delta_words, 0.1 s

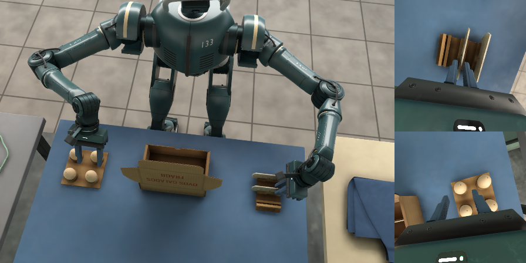R -306 1099 470, -8 87 -48, -99 0 15, 55. L 310 1138 397, -33 94 3, 11 1 99, 14. Base. Camera 1189, 3 88 47, 100 -4 0

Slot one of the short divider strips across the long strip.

L close 4 B500500500
